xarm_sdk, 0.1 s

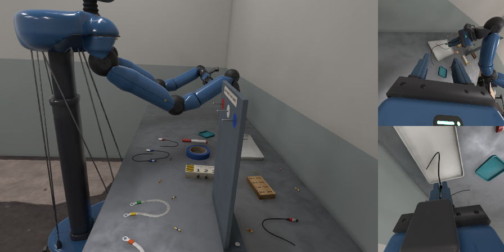R 728 -149 137, 23 2 -97, -88 43 -20, 9. L 730 145 234, 23 -90 -37, -75 -41 52, 56. Base. Camera 135 -1260 520, 27 90 -34, 96 -27 5
right.set_servo_cartesian([728.4, -149.0, 137.0, -168.6, 7.0, -114.9])
right.set_gripper_position(78)
left.set_servo_cartesian([729.9, 144.7, 234.3, 125.3, -50.1, -14.2])
left.set_gripper_position(503)
base.move(0.0, 0.0, 0.0)

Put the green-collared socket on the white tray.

right.set_servo_cartesian([719.3, -180.4, 95.8, -174.8, 3.1, -119.7])
right.set_gripper_position(2)
left.set_servo_cartesian([729.9, 144.7, 234.2, 125.3, -50.1, -14.2])
